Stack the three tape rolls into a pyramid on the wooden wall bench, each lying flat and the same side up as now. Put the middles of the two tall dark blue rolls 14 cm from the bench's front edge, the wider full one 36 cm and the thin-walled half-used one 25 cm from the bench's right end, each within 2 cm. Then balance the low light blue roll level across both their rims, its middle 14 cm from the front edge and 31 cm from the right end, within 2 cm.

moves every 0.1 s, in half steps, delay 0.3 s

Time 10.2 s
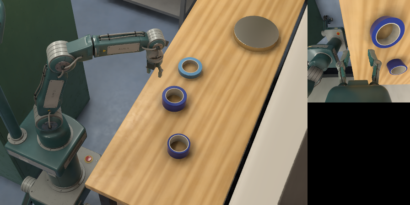C556 R504860530499600500591501458040

R517528489
R503506496501500497500
hold
R497496499499500498500
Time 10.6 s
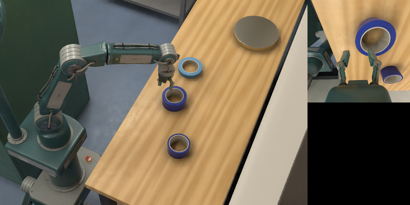C556 R513871525499600500591501458040

hold
hold
hold
hold
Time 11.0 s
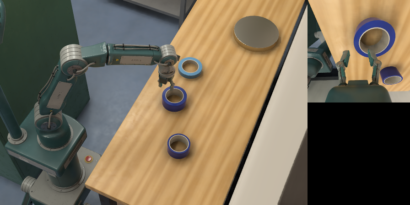C556 R513871525500600500591500458040

R496494500
R496492500
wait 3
R495516503
R494538505
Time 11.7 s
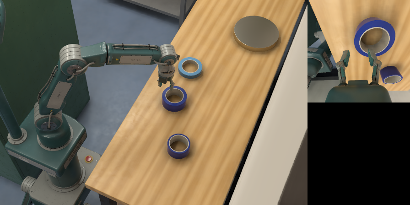C556 R512871525500600500591500458040

R494550505
R496550502
R498542501
R497530499
R497514499
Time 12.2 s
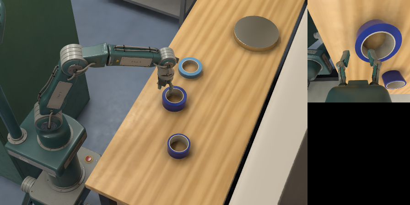C556 R512878526500600500591500458040

hold
hold
R497496499500500500460
hold
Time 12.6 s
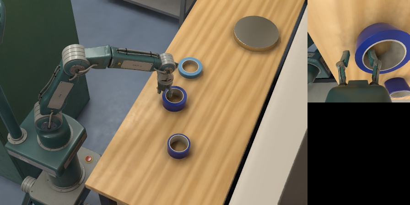C556 R512885527500600500591500458040

hold
hold
hold
hold
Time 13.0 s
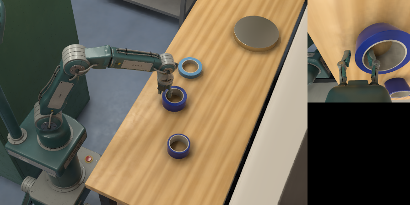C556 R512885527500600500591500458021

R499494498
R499480498
R495462496
R487454484
R482456474
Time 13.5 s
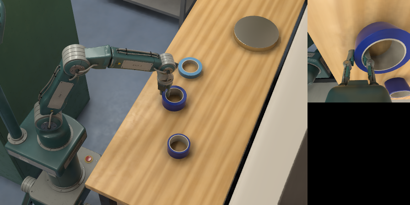C556 R512885526500600500591500458017

R484470479
hold
R497494499
hold
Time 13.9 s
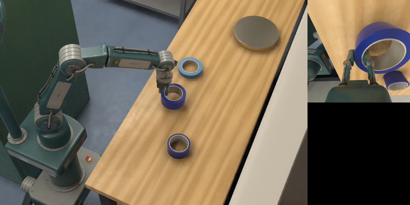C556 R510878524500600500591500458017

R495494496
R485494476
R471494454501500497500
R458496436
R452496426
